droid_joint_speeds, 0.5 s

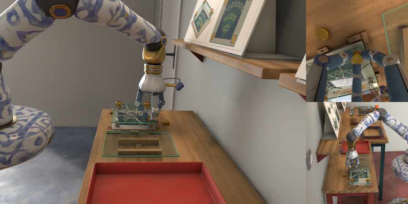R joints 35 56 69 95 -56 70 -171, 547 74 52, 0 0 -100, -78 -63 0, 18, tips 0 -17 146, 15 9 146, -14 8 146. Torso joints 498. Base. Camera 462 -717 342, 11 95 -29, 99 -10 6

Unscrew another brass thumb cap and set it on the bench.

[-0.02, -0.04, -0.04, 0.00, 0.04, -0.03, 0.22, 0.83, 0.000, -0.039, 0.016, 0.041, 0.028, 0.021, -0.043, 0.024, 0.025, 0.000, 0.000, 0.000, 0.000]
